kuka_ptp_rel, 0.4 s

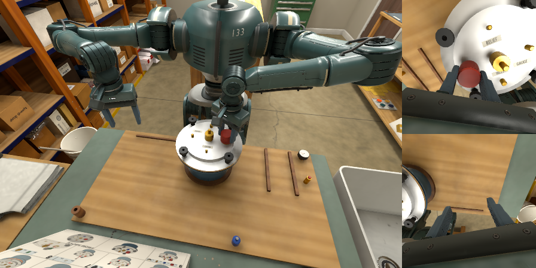R joints 102 63 -91 119 -80 96 37, 387 -260 265, 1 1 -100, 32 -95 0, 70. L joints 105 28 -104 121 -82 78 -125, 340 64 203, 0 1 -100, -59 -81 0, 40. Torso joints 480. Base. Camera 774 51 676, -67 -12 -74, -16 99 -1

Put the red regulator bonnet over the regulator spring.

R: PTP_REL {A1 0.08, A2 0.03, A3 0.05, A4 0.11, A5 0.07, A6 0.06, A7 0.09}
L: PTP_REL {A1 0.79, A2 0.06, A3 -0.75, A4 0.37, A5 0.19, A6 -0.88, A7 11.73}
L: GRIP(55.4)
